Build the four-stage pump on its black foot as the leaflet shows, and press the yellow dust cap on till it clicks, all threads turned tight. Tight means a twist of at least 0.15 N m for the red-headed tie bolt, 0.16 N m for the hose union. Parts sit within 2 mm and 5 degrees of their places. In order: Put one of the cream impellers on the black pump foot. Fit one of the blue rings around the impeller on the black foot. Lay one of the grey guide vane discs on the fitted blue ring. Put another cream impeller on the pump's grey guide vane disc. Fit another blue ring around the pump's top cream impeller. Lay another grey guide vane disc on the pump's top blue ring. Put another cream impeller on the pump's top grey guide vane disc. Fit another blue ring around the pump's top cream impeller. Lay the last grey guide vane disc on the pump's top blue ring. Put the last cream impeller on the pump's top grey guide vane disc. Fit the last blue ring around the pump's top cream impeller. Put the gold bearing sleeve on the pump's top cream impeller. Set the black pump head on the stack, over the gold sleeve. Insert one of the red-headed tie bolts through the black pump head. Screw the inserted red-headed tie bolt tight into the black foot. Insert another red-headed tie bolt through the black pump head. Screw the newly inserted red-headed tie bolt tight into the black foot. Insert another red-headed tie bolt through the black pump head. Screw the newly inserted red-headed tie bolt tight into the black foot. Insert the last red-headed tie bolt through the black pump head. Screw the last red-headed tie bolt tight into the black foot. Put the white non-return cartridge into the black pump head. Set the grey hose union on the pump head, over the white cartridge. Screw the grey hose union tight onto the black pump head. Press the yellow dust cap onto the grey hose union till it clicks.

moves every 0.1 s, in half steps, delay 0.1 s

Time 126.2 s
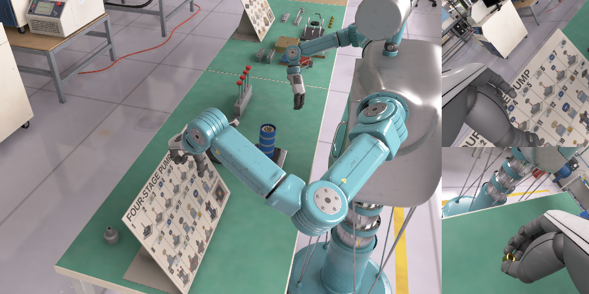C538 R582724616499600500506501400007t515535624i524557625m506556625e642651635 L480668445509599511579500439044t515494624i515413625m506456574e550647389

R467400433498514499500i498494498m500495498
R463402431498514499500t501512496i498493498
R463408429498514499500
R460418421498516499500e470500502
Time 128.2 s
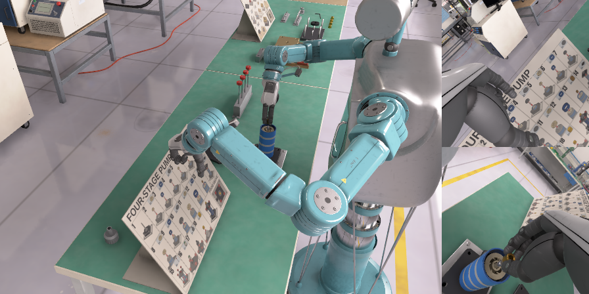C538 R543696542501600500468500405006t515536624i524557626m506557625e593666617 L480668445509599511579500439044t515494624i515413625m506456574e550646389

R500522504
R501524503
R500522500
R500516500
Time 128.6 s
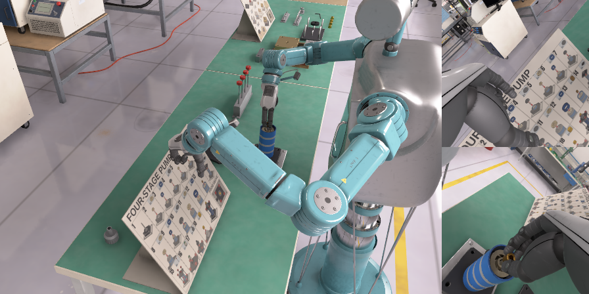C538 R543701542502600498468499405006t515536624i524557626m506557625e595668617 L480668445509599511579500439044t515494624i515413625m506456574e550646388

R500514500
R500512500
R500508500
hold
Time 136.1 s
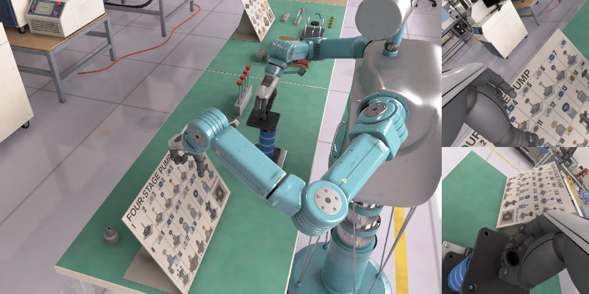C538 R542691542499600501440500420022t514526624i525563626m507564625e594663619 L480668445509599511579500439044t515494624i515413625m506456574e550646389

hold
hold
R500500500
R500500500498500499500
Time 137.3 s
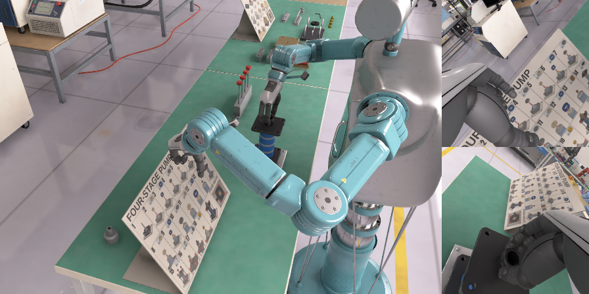C538 R543695541503600497439499421022t515526624i524563626m507564625e596666619 L480668445509599511579500439044t515494624i515413625m506456574e550646389

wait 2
R500502500499498502500
R497506501497496501500
R497508501498496499500
R500506500
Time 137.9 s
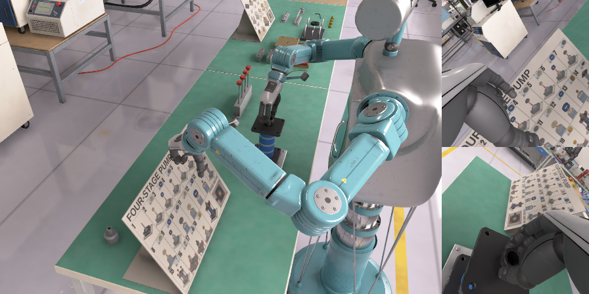C538 R543696542502600496440498420022t515526624i524563626m507564625e597666619 L480668445509599511579500439044t515494624i515413625m506456574e550646389

R501506498
R500506500
hold
hold
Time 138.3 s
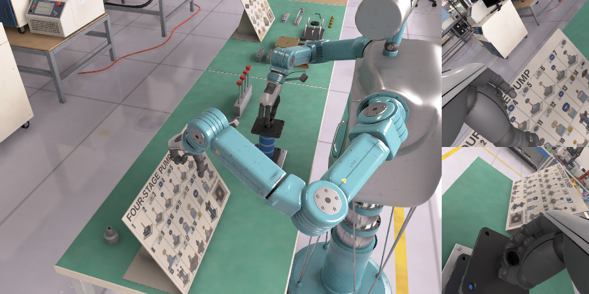C538 R543697541503600496441498419022t515526624i524563626m507564625e597667619 L480668445509599511579500439044t515494624i515413625m506456574e550646389

hold
Rt502516496i498491498m499493498
Rt499500500i500499500m500499500
Rt500499500i500501500m500501500
Rt500499500i500501500m500502500
Rt500499500i500502500m500502500
Rt500498500i500502500m500503500
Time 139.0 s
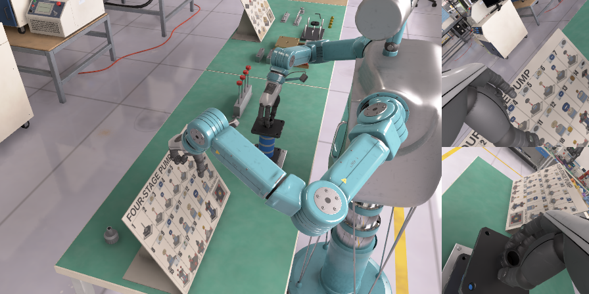C538 R543697542503600496441498419028t515523625i525566626m506567625e597667619 L480668445509599511579500439044t515494624i515413625m506456574e550646389

R500498500t501493500i500511499m500509500
R500492500t501494500i499510499m500508500
R500474500t500497500i499507499m500505500
R501454503500502500500i499501500
R494436520502506501500t500501500i500499500
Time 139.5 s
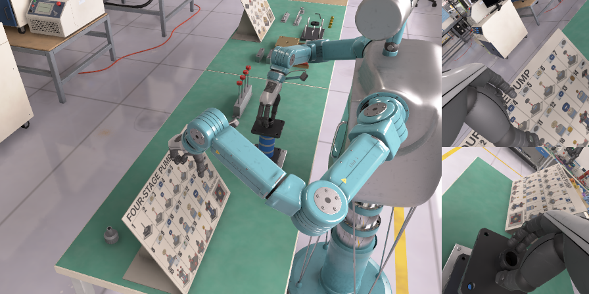C538 R543694542502600496441498420042t515518625i524575625m507575625e596664620 L480668445509599511579500439044t515494624i515413625m506456574e550646389

R488432545502512501500
R479456579502518501500
R472484607500520500500
R467498620500518500500
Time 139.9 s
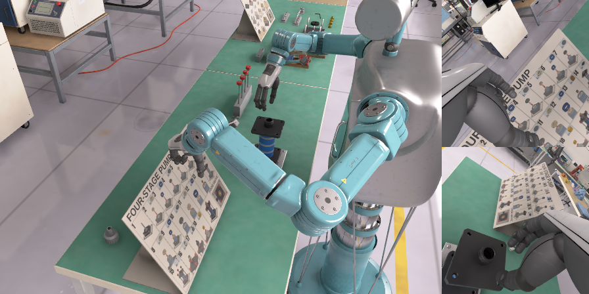C538 R540683554501600497433498426041t515519624i524575626m507575625e602658626 L480668445509599511579500439044t515494624i515413625m506456574e550646388

R466500622502518501500
R467502620503518499500
R468502619503518499500
R467500620504520502500
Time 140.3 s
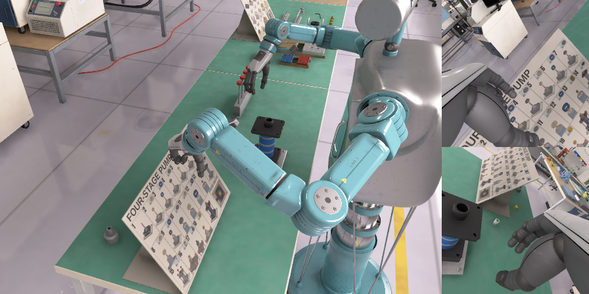C538 R532683580501600497423499436041t515519624i524575626m507575625e611655630 L480668445509599511579500439044t515494624i515413625m506456574e550646388

R467500620504520502500
R467500620503518499500
R468500619503518499500e496486503
R468502619504520502500e490486502
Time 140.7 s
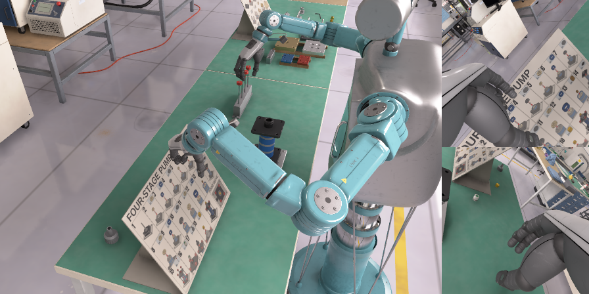C538 R525683607501600498415500447041t515519624i524575626m507575625e612652631 L480668445509599511579500439044t515494624i515413625m506456574e550647388

R469508612504520502500e484492496
R478528572504516502500
R490546528504512502500
R497536505
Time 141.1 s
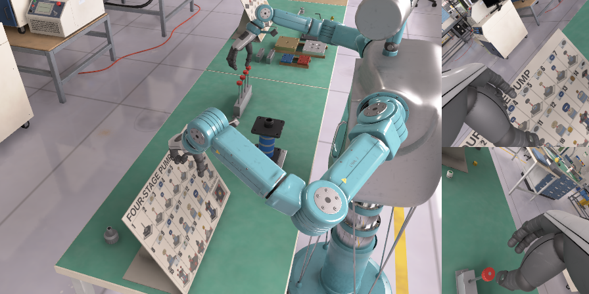C538 R520687626500600499409500458041t515519624i524575626m507575625e611653631 L480668445509599511579500439044t515494624i515413625m506456574e550646388

hold
hold
hold
R500536500t500501500i500499500m500498500
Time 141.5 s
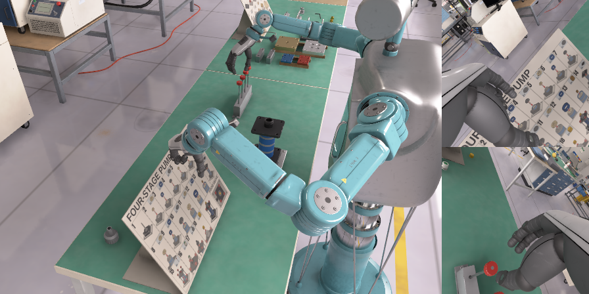C538 R520690626500600500408500460041t515519624i524575626m507575625e611654631 L480668445509599511579500439044t515494624i515413625m506456574e550646388

R498570499t500508499i499496499m500496499
R498574499t500502500i500497500m500498500
R500556500t500505499i500497499m500498499
R500532500t501515496i499492498m500492498
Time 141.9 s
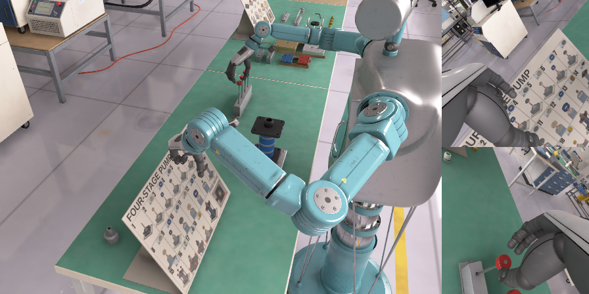C538 R520703626500600500408500460033t515523624i524571625m507572625e612659629 L479668445509599511579500439044t515494624i515413625m506456574e550646389

Rt500502500i500499500m500499500
R500502500t501510498i500495500m500495499
Rt499491502i501503501m500503501
Rt500493501m500502501
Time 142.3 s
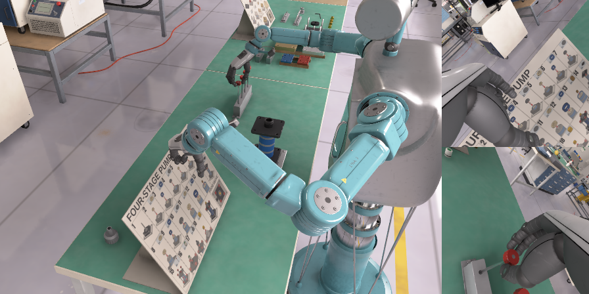C538 R520705626500600500408500460021t516531623i524567625m507568624e612659629 L480668445509599511579500439044t515494624i515413625m506456574e550646388

R498498499t499491502
R495496497501500498500t500497501
hold
hold
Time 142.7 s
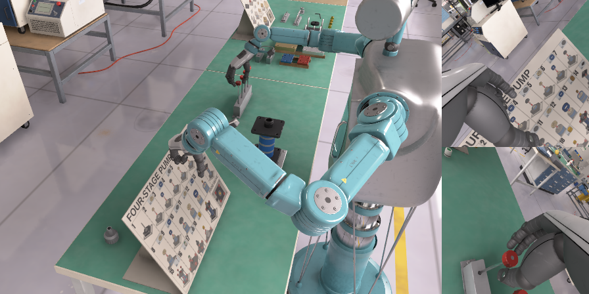C538 R519704626500600501408500460032t515523625i524570625m507570625e611659629 L479668445509599511579500439044t515494624i515413625m506456574e550646388

hold
Rt500504499i500499500m500498500
Rt500507499i500496500m500495500
Rt500506500
Ri500496500m500495500
Rt500503500i500496500m500495500
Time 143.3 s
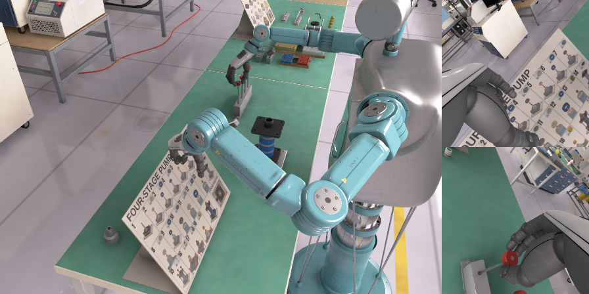C538 R519704626500600501408500460022t515529624i524566625m507565625e611659629 L480668445509599511579500439044t515494624i515413625m506456574e550646388

Rt500504500m500495500
Rt500499500i500496500m500501500
Ri500496501m500501500
Rt500503499i500501500m500498499
R500500500t501510498i499499499m500494499
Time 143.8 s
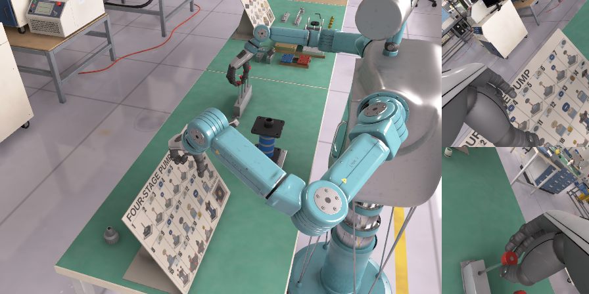C538 R519704626500600501408500460020t515528625i524562626m507565626e611659629 L480668445509599511579500439044t515494624i515413625m506456574e550646388

R500498500t501515496i499497498m499493498
R500492500t501513497
R500474500t501511497i499495499
R500456500m500493497
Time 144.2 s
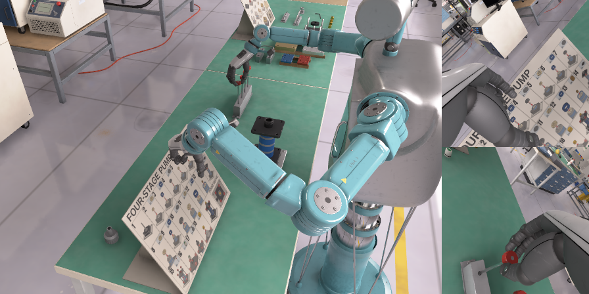C538 R519703626500600501408501460017t515531624i524563625m506563626e611658629 L480668445509599511579500439044t515494624i515413625m506456574e550646388

R500432500
R500416500t500511497
R499406497500498500500e489460508
R503408490500490500500i499495498
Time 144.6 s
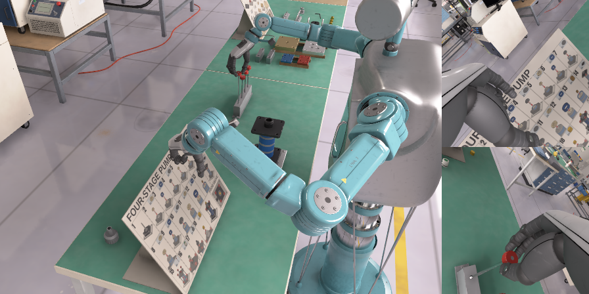C538 R519688626500600501409500460017t516531624i524563625m506563625e609652631 L480668445509599511579500439044t515494624i515413625m506456574e550647389

R509410469500466500500t500512496
R512414446500442500500m500493497
R513418435500430500500t500514496i499494498m500492497
R515422431500426500500t501515495
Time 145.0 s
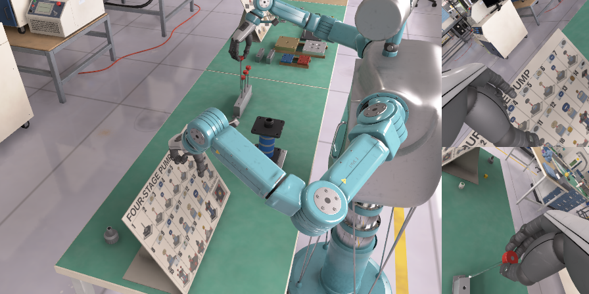C538 R521669618499600501425500434017t515531624i523563625m506563625e602645629 L480668445509599511579500439044t515494624i515413625m506456574e550647389

R517430428500424500500
R520440422500424500500
R520462414501426498500m499491497e448474466
R522482405501426498500e459476470
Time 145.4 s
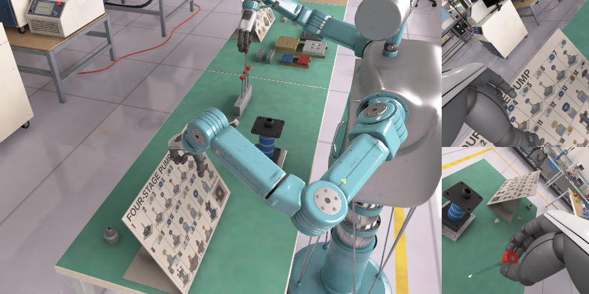C538 R525655602498600501471500404017t515531624i523563625m506563625e590639622 L480668445509599511579500439044t515494624i515413625m506456574e550647389

R523494399498426499500e465472473
R524500397498426499500e466470471
R526508398498426499500e463470467
R526514398500426500500e459472461
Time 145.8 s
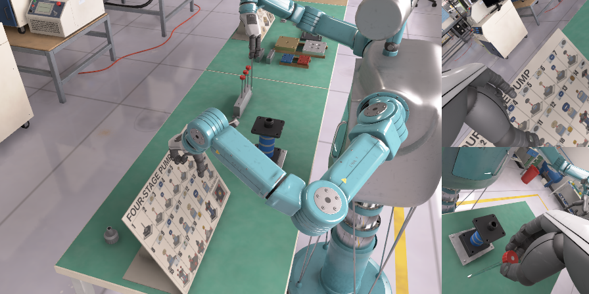C538 R530654580498600500525501403016t515531624i523563625m506563626e582633616 L480668445509599511579500439044t515494624i515413625m506456574e550647389

R525520400500426500500e457478453
R523524404498430499500t500514496i499493498m500491496e457484448
R518522422498442499500e464486452
R512518446498458499500e473488461
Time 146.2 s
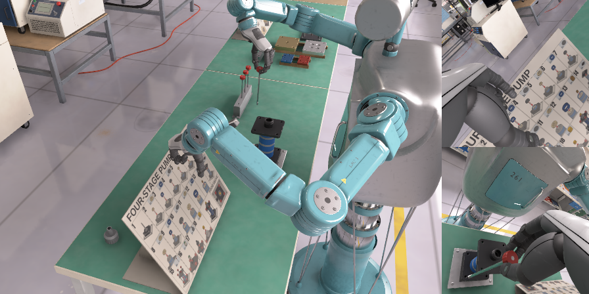C538 R535658559499600499571500430016t515531624i523563625m506563626e573629606 L480668445509599511579500439044t515494624i515413625m506456574e550647389

R508508472500478500500e488490480
hold
R500500500
hold
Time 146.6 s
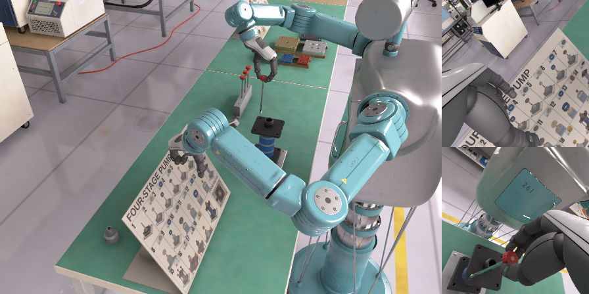C538 R537660554499600499581500441016t515531624i523563625m506563625e572628603 L480668445509599511579500439044t515494624i515413625m506456574e550647389

R500502500498500499500
R499512502496500500500
R498520504492500498500
R498514504
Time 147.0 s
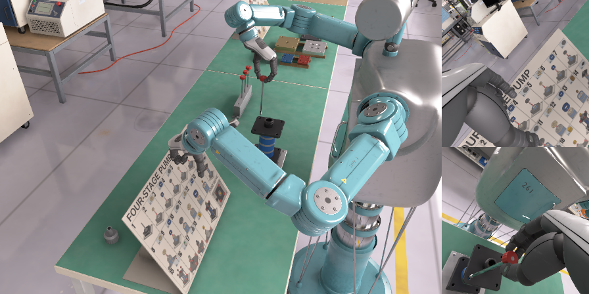C538 R537661554499600497581499441016t515531624i523563625m506562625e572630604 L480668445509599511579500439044t515494624i515413625m506456574e550647389

R499504502
hold
hold
R500504500
R500508500
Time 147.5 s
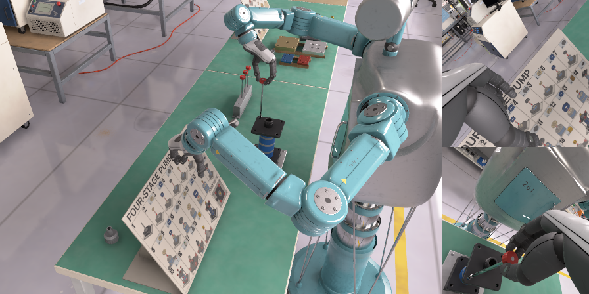C538 R536663554500600495581497441016t515531624i523563625m506563625e572630604 L480668445509599511579500439044t515494624i515413625m506456574e550647389

R500510500
R500508500
hold
R500502500t499515495i499494498
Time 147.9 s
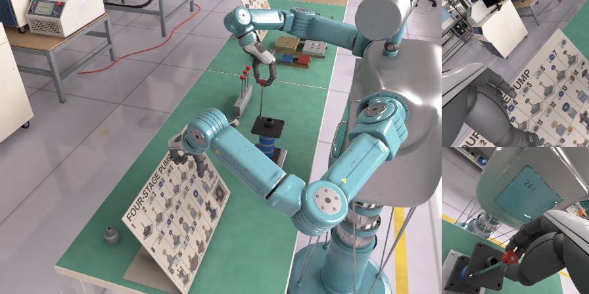C538 R537665554500600495581497441016t515531624i523563625m506563625e572631604 L480668445509599511579500439044t515494624i515413625m506456574e550647389

hold
hold
R499528502
R499556502
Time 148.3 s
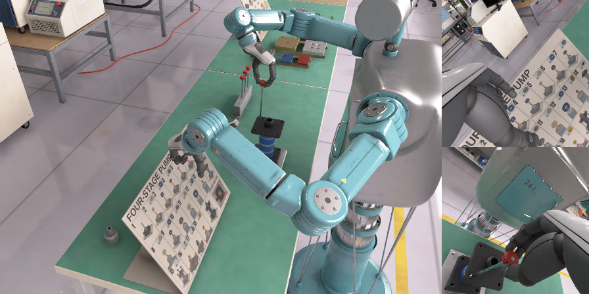C538 R536665554500600495581497441016t514531624i523562625m506563625e572633605 L480668445509599511579500439044t515494624i515413625m506456574e550646389

R499570502e503532506
R500570500e504530505
R502572501e504534505
R502574501e504534502
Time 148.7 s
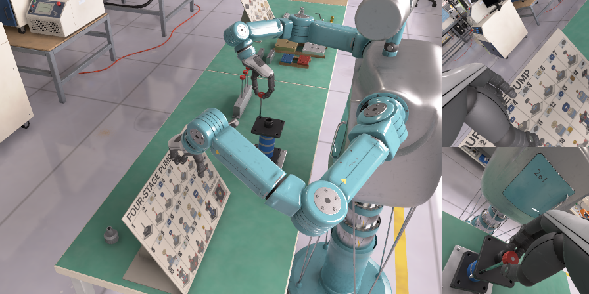C538 R536680555500600495581497441016t514531624i523562625m506563625e573640606 L479668445509599511579500439044t515494624i515413625m506456574e550646389

R500570500
R500558500
R500540500
R500524500
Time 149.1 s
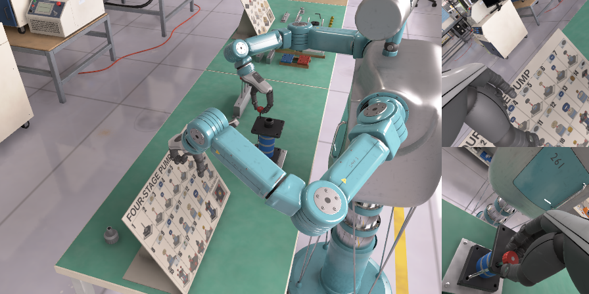C538 R537694555500600495581497441016t514531624i523562625m506563625e573646605 L480668445509599511579500439044t515494624i515413625m506456574e550647389

R500516500
R500512500
R500506500t501515496
hold
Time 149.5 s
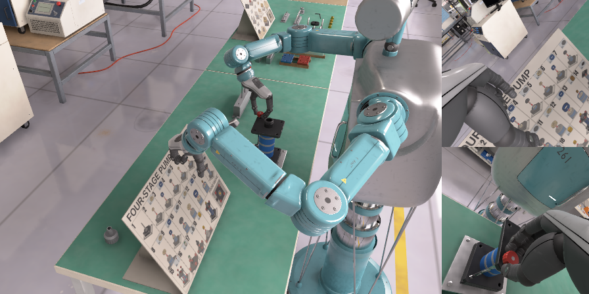C538 R537697555500600495581497441016t514531624i523562625m506563625e574647605 L480668445509599511579500439044t515494624i515413625m506456574e550646389

hold
R496504498505548498500t502517495i499494498m500490495
R496504495510596498500i499493498e547498558
R497502496507616499500
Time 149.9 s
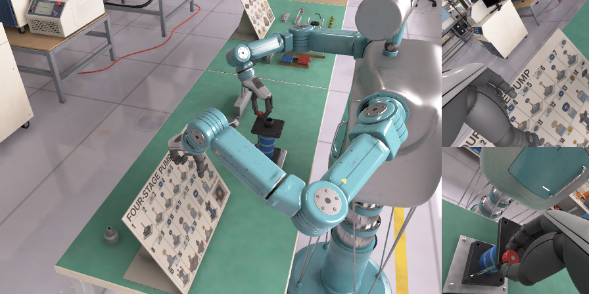C538 R536697555499600499556500417016t515531624i524563625m506562625e578647611 L480668445509599511579500439044t515494624i515413625m506456574e550647389

R498502499503618499500t500517495m500490496
R497502501498614499500e577488565
R497504501497610501500
R497502501497600501500
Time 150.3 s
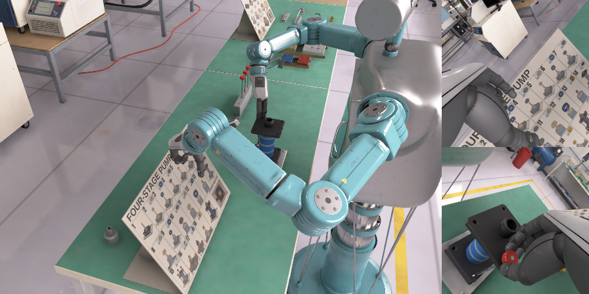C538 R537697554500600501476501403016t515531624i524562625m506562625e593645624 L480668445509599511579500439044t515494624i515413625m506456574e550647388

R497502501497590501500
R500502500497586501500
R500504500500586500500e510512503
R500504500500586500500
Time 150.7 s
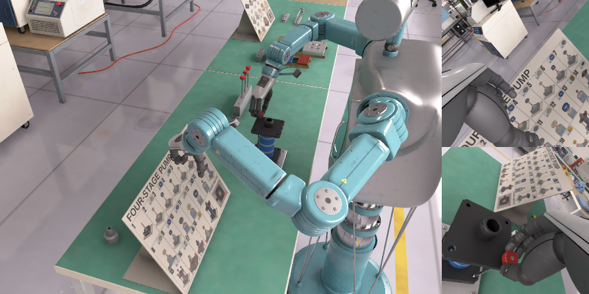C538 R537697554501600501422501437016t514531624i524562625m506562625e599644627 L480668445509599511579500439044t515494624i515413625m506456574e550647388

R499504502500592500500
R500504500500604500500
R500504500499614502500
R500504500499618502500e418528428
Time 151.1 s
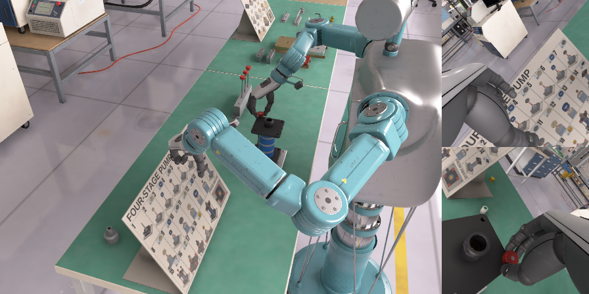C538 R537697554501600500400501506016t514531624i524562625m506562625e590650621 L480668445509599511579500439044t515494624i515413625m506456574e550647389

R500504500500620500500e411512416
R501504498503620499500e409476410
R501504498503618499500e418444410
R501504498503618499500e433428416
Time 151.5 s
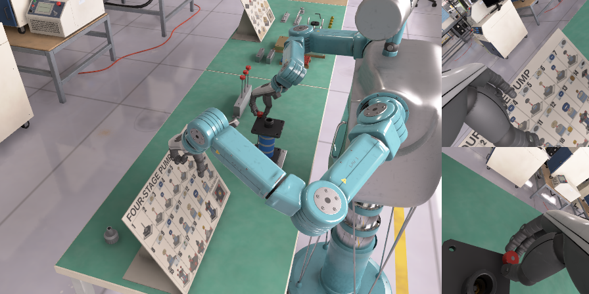C538 R537697554500600499441501580016t513531624i524562625m506563625e572646604 L479668445509599511579500439044t515494624i515413625m506456574e550647389

R500502500503600499500t503517494e454442431
R501502498503556499500e477468461
hold
hold
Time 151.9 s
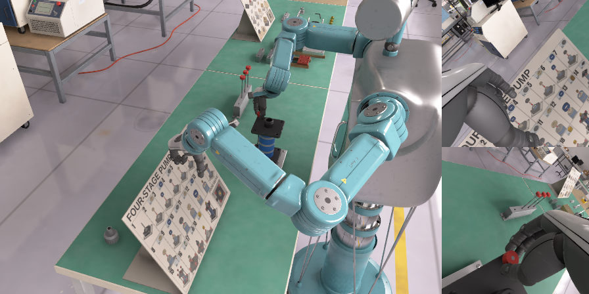C538 R536697554500600500483500599016t514531624i524562625m506563625e566637594 L480668445509599511579500439044t515494624i515413625m506456574e550646389

hold
Rt502510498i499496499m500494498
Rt500502500i500499500m500499500e498488499
R500500500t500499500i500501500m500501500
R501498498500494500500t500499500i500502500m500501500e500472500
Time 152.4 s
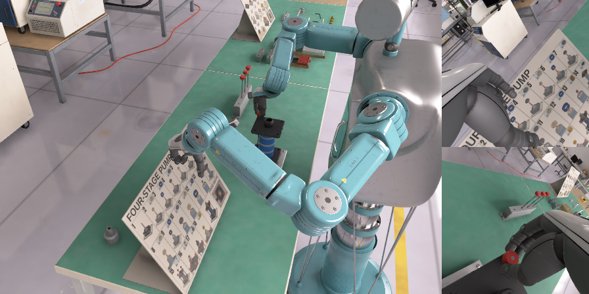C538 R537697554500600500483500598018t514530624i524563625m507564625e566636594 L480668445509599511579500439044t515494624i515413625m506456574e550647389

R500494500500452500500t500498500i500502500m500502500e512454520
R502488501500406500500t500498500i500502500m500502500
R501486503500386500500t500496500i500503500m500503500e547456570
R501490503498384499500i500502500e561466581
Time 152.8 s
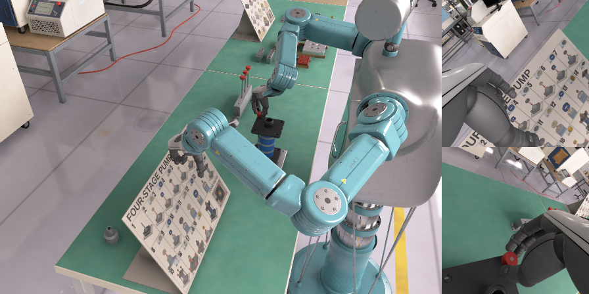C538 R537696554500600500441500580023t514528624i524565625m507566625e571627603 L480668445509599511579500439044t515494624i515413625m506456574e550646388

R499496502498382499500i500502500m500502500e575480586
R500498500500382500500t501499500
R501498503499384502500t501499500i500502500m500501500e586490574
R501500503498390499500
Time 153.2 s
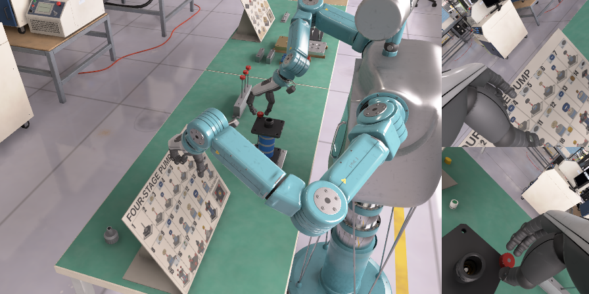C538 R537695554501600501400501506028t514525624i524568625m507569625e588623620 L480668445509599511579500439044t515494624i515413625m506456574e550647388

R497498501498408499500
R496498500497428501500
R497500501498438499500e510470498
R498500504498440499500
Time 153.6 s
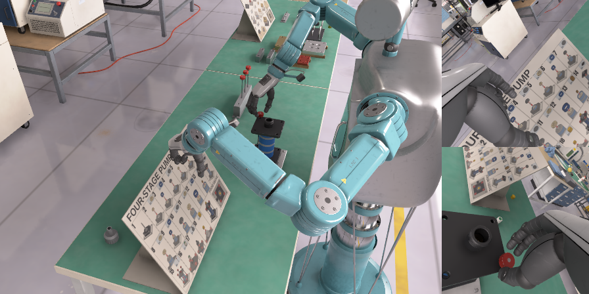C538 R537695554500600501417501445029t515525624i524569625m507569625e595619623 L480668445509599511579500439044t515494624i515413625m506456574e550647388

R496498503499442502500e500502500
R496500503499444502500
R499500502500444500500
R500500500500442500500
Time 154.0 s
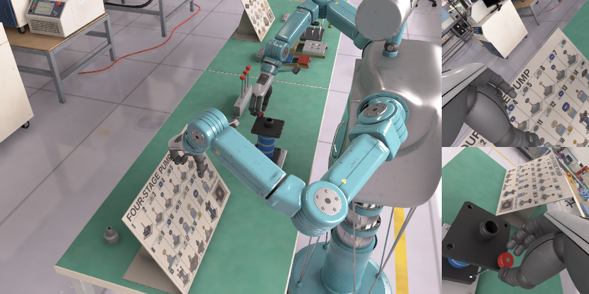C538 R536695555500600500447500415029t515525624i524569625m507569625e594622624 L479668445509599511579500439044t515494624i515413625m506456574e550647389

R500500500501426498500
R499500502501408498500e457546475
R497500501498396499500
R496502498500388500500e427524437
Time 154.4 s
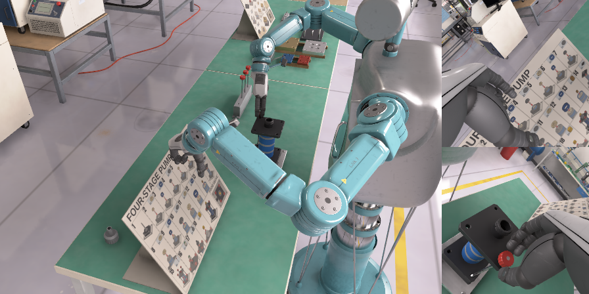C538 R536695555500600501503501400029t515525624i524569625m507569625e586632619 L480668445509599511579500439044t515494624i515413625m506456574e550647389

R497504496500382500500
R497504496500380500500e424508411
R499510497502382501500
R502514496504382502500e444500412
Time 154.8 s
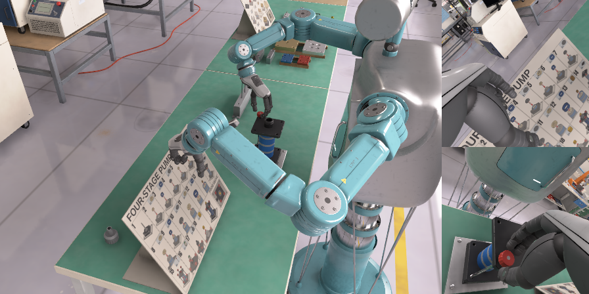C538 R536695554500600499578499438029t515525624i524569625m507569625e570635602 L479668445509599511579500439044t515494624i515413625m506456574e550646389

R502512496504408502500
R498506499504454502500
hold
R501502503
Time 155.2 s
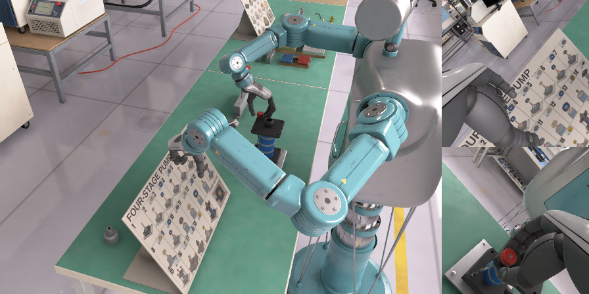C538 R536697554500600499599500486029t515525624i524569625m507569625e566635594 L479668445509599511579500439044t515494624i515413625m506456574e550647389

hold
Rt500505500i500496500m500495500
hold
Rt500505500m500495500
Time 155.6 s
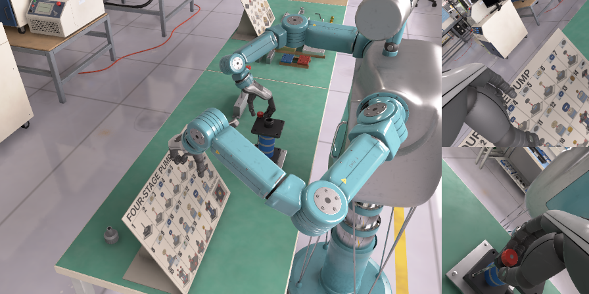C538 R536697554500600500599500486025t515527624i524567625m507567626e566635594 L480668445509599511579500439044t515494624i515413625m506456574e550647389

Rt500504500i500496500m500495500
R500500500t500501500i499500500m500499500
Rt501506498i499497499m500497498
Rt501512496i499495498m500494497
R500500500t502515495i499493498m499493497
